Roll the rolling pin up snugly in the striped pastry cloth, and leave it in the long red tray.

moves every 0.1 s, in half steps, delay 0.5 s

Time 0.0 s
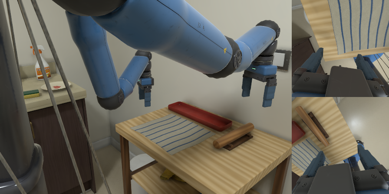C521 R593577440500600500528500404094e539526382 L494608520500600500528500404094e464574451

hold
B501503502
B503511508
B505522516
L499504507 B507532524
B510541530
B511549535
B512554539
B512557542
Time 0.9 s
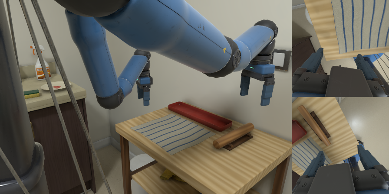C521 R592577444500600501529501404094e539526384 L492607523500600501529501404094e463574453

B512557543
B512556542
B512553539
B511548536
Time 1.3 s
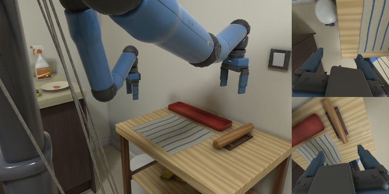C521 R582578479500600500539500408094e536526410 L475608547500600500539500408094e454574471

B509541531
B507533525
B505523517
B503512509
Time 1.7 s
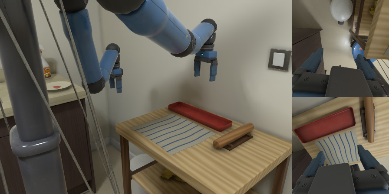C521 R564577522500600500550500414094e527526447 L448608575500600500550500414094e438574497

hold
hold
hold
hold
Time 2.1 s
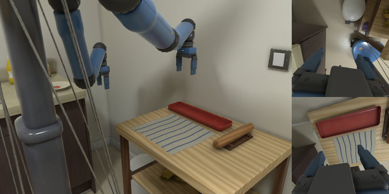C521 R548578550500600499558499418094e517526474 L428609593500600499558499418094e424574515

hold
hold
hold
hold
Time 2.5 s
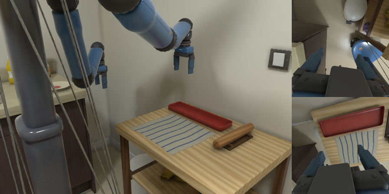C521 R547577550500600500558500419094e515526478 L427608593500600500559500419094e422574517

hold
R502498496
R507506487500500500478 L509502487500506500460
R523518468 L527510462500518500460
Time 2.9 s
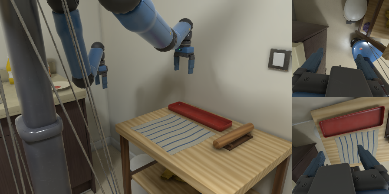C521 R546578552500600500559500419094e515526478 L426608594500600500559500419094e421574518

R538528447 L543516438500530500460
R545532434 L550516425500536500500
R548534430 L553514421500536500460
R548534430500498500500 L554516421500536500500
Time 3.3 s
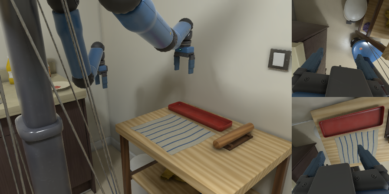C521 R547577551500600500559500419094e515526478 L427608593500600500558500419094e421574518

R545534434 L552518423500536498500
R545534436 L552520425498536498500
R545534434 L552520427498536500500
R545534434 L552518425500536500500
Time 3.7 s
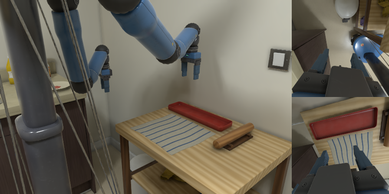C521 R555584539500600500559500419072e518537470 L436612580500600500538500407057e422577506

R546534432 L554518423500536498500
R546534432 L554518423500536498500
R547534434 L552518423500538500500
R547534434500498500500 L552518423498536500500
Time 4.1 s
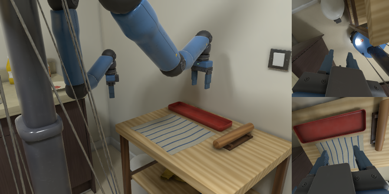C521 R566592524500600500559500419072e521546460 L448616562500600500511500401038e421578492

R545534434 L554518425498536498500
R545532436 L554518427500536498500
R547534434 L554518425500536498500
R546534432 L554518423498536498500
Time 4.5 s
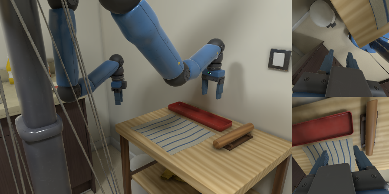C521 R576599509500600500559500419072e524553451 L460620545500600501482501402038e415578483

R545532434 L552518425498536500500
R541530440 L550516431498534500500
R532524455 L538512447498524498500
R516512477 L520506474500512498500
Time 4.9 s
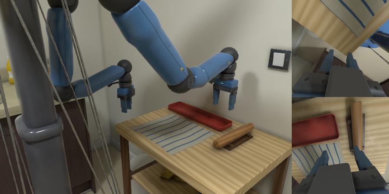C521 R586607494500600500560501420072e527556442 L472624529500600501456501410038e409577481

hold
hold
hold
hold
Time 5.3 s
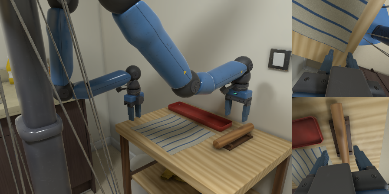C521 R596615480499600500560501420072e530558435 L483628512500600500433500426038e408578486

hold
R500498502 L502498502
hold
hold
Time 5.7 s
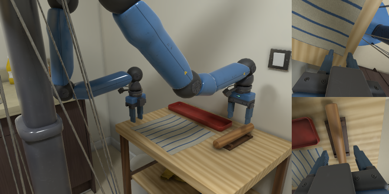C521 R597615479500600500560500420072e531558434 L484628511500600501431500427038e408578486

hold
R498520500
R498542502
R496562504500502500500
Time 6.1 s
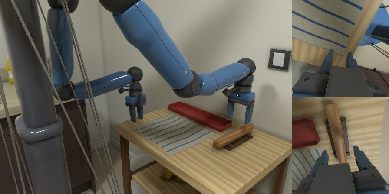C521 R597615479500600500560500420072e531558434 L484628511500600500432501427038e408578486

R496572504
R496566502500502500500
R498550502500502500461
R498538502
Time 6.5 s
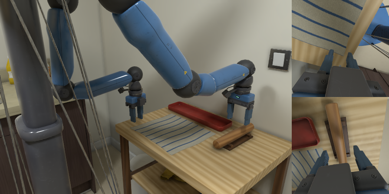C521 R597618479500600500560500420072e531558434 L484628511500600500432501427038e409578486

R500528500
R500514500
R500502500
hold
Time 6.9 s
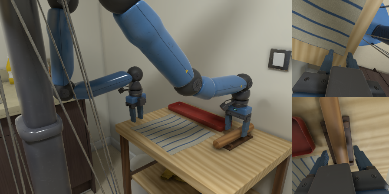C521 R596632480499600500559500419072e532557436 L484628511500600500432500427038e409578486

hold
hold
hold
R500480498
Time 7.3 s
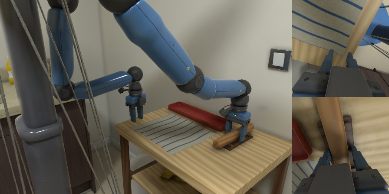C521 R596637480499600500559500419047e533555437 L484628511500600500432500427038e409578486

R496458500500500500504
R484446505500492500500
R469448509500480500500 L498498500500502500500
R455468512500472500500 L498500500500504500500
R447490517500468500500 L498500500500504500500
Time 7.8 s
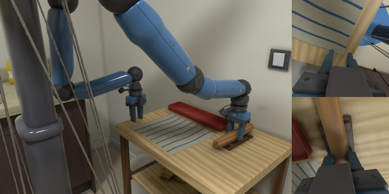C521 R596637480500600500559500419040e533555437 L484628511500600500432500427038e409578486

R445502517500466500500 L498500500500504500500
R445504517500464500500 L498500500500504500500
R443504515500466500500 L500500500500504500500
R443502515500466500500 L500498500500504500500
